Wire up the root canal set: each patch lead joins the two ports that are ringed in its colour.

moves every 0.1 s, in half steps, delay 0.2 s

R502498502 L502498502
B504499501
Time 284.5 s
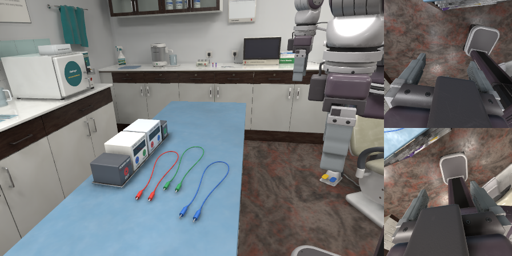C522 R588539454499600500549500587094e639437471 L553548338500600500549500587094e592442371

B513495504
B527491507
B540487511
B550483513
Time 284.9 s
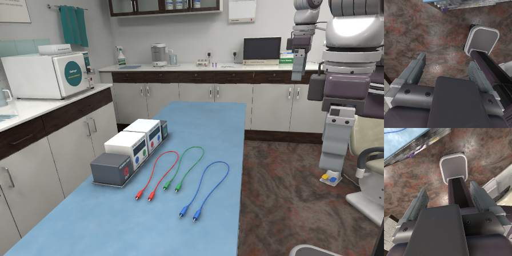C522 R585538456499600500548500588094e635437475 L552548339500600500548500588094e589442375

B556481515
B560480516
B560480516
B556481515
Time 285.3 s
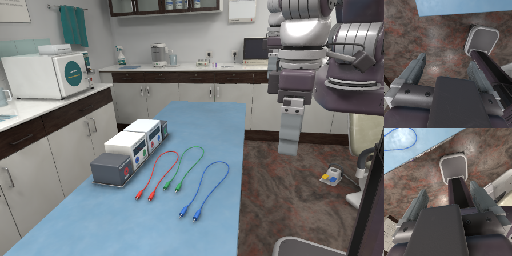C522 R566539472500600500544501590094e616437491 L538548354500600500544500590094e575442390

B549484514
B540487511
B528491507
B514495503
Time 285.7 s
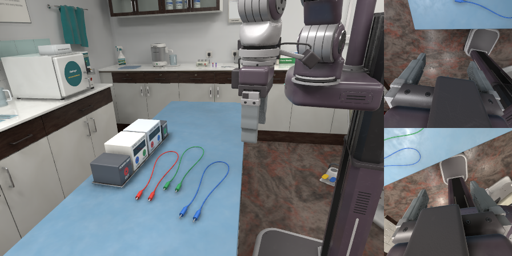C522 R551539484500600500541500591094e602437503 L527549365500600499541500591094e564442400

hold
hold
hold
hold
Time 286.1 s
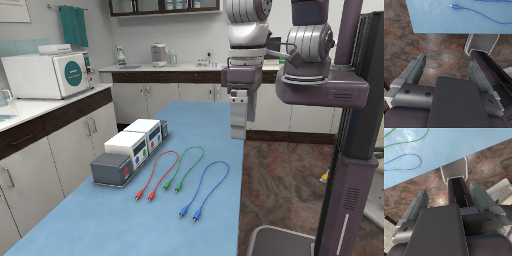C522 R548539486499600500540500592094e597437508 L525548367500600500540500592094e559442405

R495502507
hold
hold
hold
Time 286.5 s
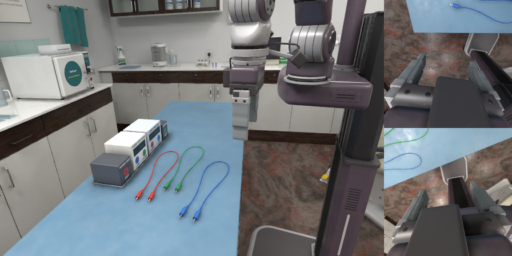C522 R547539486500600500540500592094e596437508 L524549367500600500540500592094e559442405

R501498518 L495516503500486502460
R494498542500500502500 L486536510497472504460
R489500565502500502500 L480548515495464505460
R485500581502500502500 L478550515495462505468
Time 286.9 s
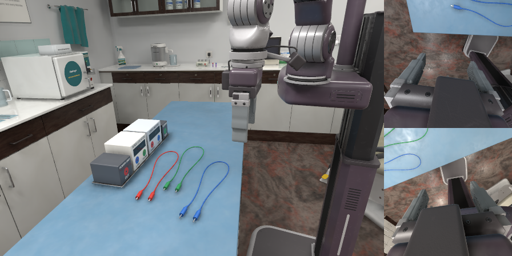C522 R547539490499600500540501592094e596436510 L523552368499600499531501595064e557444404

R483500593501500504500 L478550515495460505500
R482498598503500505500 L478550513497460506500
R484498601503500505500 L480550513497460506500
R484498599503500505500 L480550513495462505500
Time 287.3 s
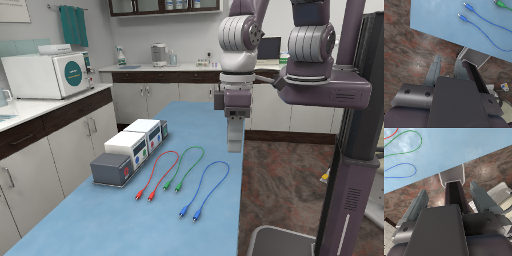C522 R543539508497600500540501592094e597436516 L518563371496600496503504600032e551449401

R485500591 L478550511495462505500
R487500579504500503500 L480552513495460505500
R490498559504500503500 L480550513495460507500
R492498541504500503500 L480550513495460507500
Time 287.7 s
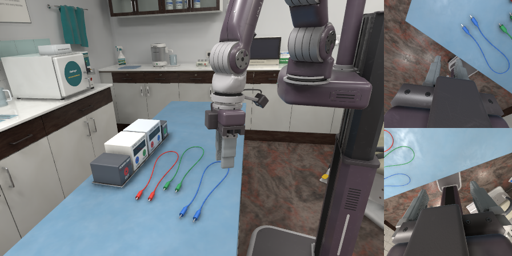C522 R540539527495600501540501592094e595436523 L513575374495600492474507596032e543456400

R497498522 L480550511497460506500
L480550511497460506500
R504498503 L480550511495460505500
L480548513495460507500
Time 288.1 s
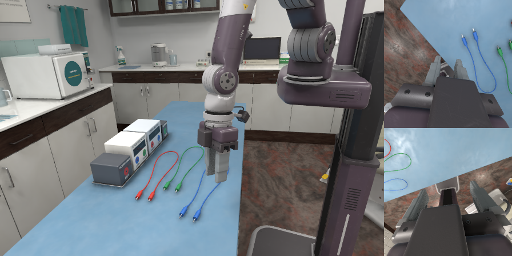C522 R538539532494600503540500592094e594437524 L508586376494599488448508585032e536465400

L480548515495460507500
L478548515495460505500
L476546515497460506500
L476544515497460508500
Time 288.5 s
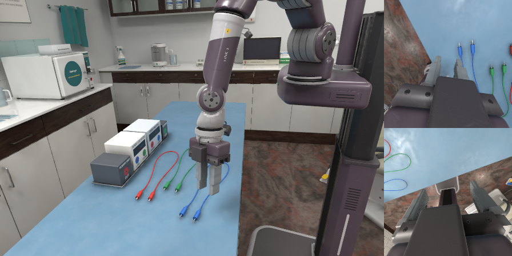C522 R538539532494600503540500592094e595437524 L504597379495598483425508566032e533477403

L473542516495462507500
L475536517495466505500
L486520512497480504500
hold
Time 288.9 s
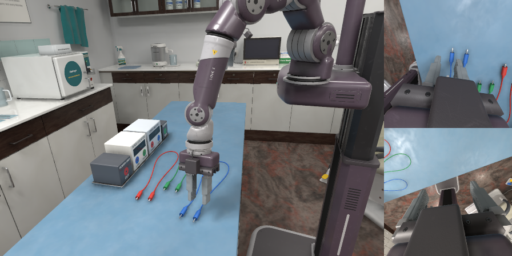C522 R538539532494600503540500592094e595437524 L498606382496598479411506546032e530485407

hold
hold
L502498500
hold
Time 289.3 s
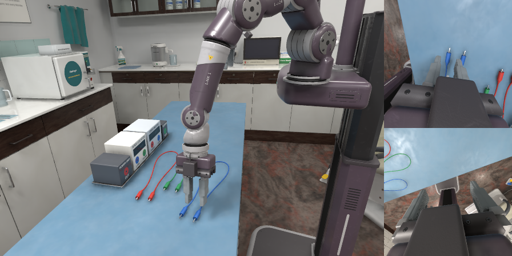C522 R538539532494600503540500592094e595437524 L497607383496598478409506541032e529489408

hold
R506498503
hold
hold
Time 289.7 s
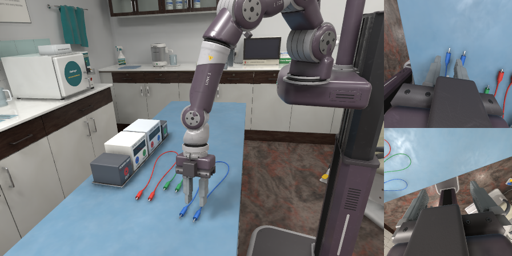C522 R538539532494600503540500592094e595437524 L497607383496598479409505541032e529489408

hold
hold
L504518503500498500500
L505538507
L507544507502498500500
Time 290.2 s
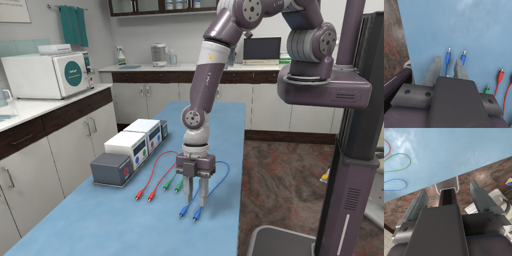C522 R539539532494600503540500592094e595436524 L497608383496598479409505541032e529490408

L505536505
L504528503
L504522503
hold
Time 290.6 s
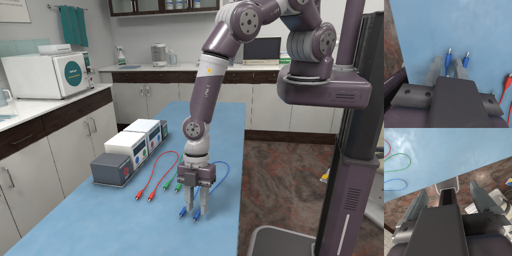C522 R539539532494600503540500592094e595436524 L498616384497598480408505540032e528496408

L502502502
hold
L502498500500500500468
hold
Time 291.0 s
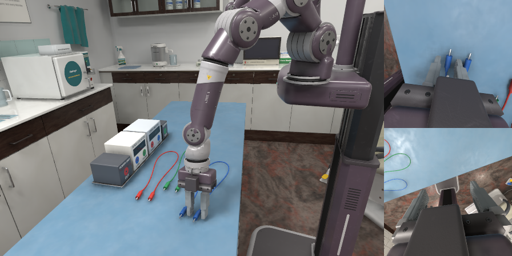C522 R539539532494600503540500592094e595436524 L498619384497598479408505540031e527499408

hold
hold
hold
hold
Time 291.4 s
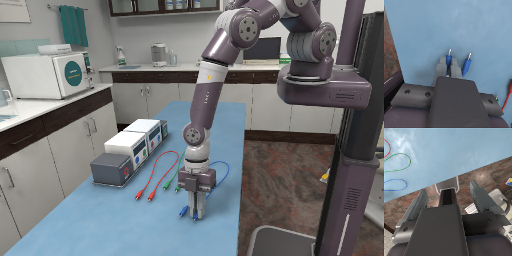C522 R539539532494600503540500592094e595436524 L498619384497598480408505540011e527499408

hold
hold
L506496503
hold
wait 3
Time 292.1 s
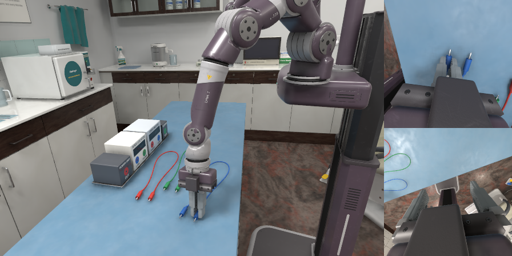C522 R539539532494600503540500592094e595436524 L498619384497598480408505540011e528499408

L500476502500512500500
L497454506500524502500
R504498503 L489440519500532502500
L483444534502536500500
L471458548502538500500
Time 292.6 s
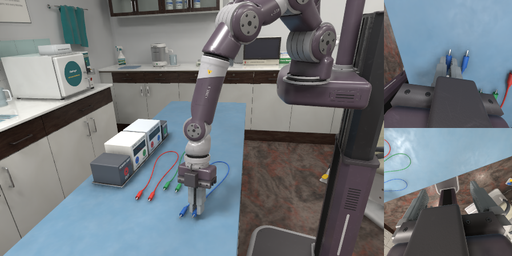C522 R538539532494600503540500592094e595436524 L497614384494598480412505547011e528494408

L462476557502538500500
L457488563502538500500
L458494565502538500500
L460496565502538500500
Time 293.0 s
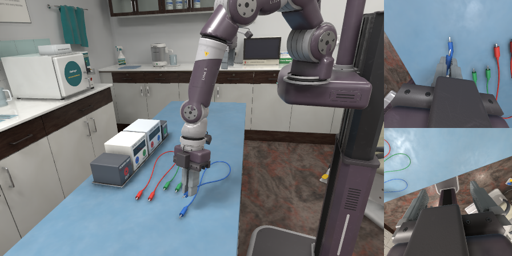C522 R539539532494600503540500592094e595436524 L490606395488598483430504571011e525485415

L460496565502538502500
L460496565504538503500
L460496565504538501500
L458496565502538500500
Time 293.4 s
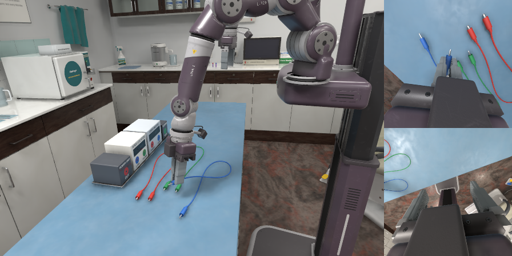C522 R539539532494600503540500592094e595436524 L482605407485598487449504586011e521485420

L458496565502538502500
L460496565502538502500
L460498565504540503500
L459500563504540503500
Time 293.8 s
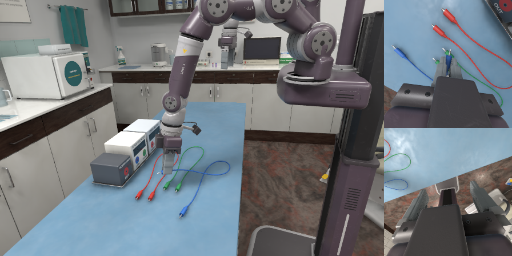C522 R538539532494600503540500592094e595436524 L472605422481598494478502597011e513485429

L455504560502538502500
L453510558502538500500
L454516554502538500500
L457516544502532502500
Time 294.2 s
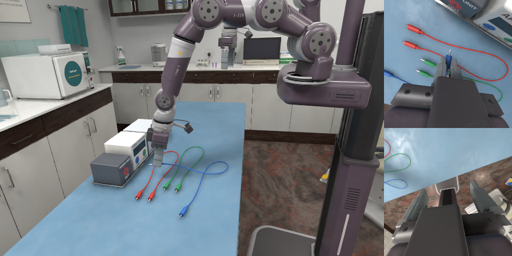C522 R539539532494600503540500592094e595436524 L464605433480598499502501600011e511488433

L467514532502526502500
L481506518502516502500
hold
hold
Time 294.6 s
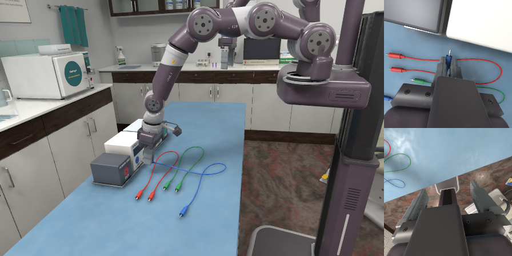C522 R538539532494600503540500592094e595436524 L455609443480598505526500597011e508496437

hold
hold
hold
hold
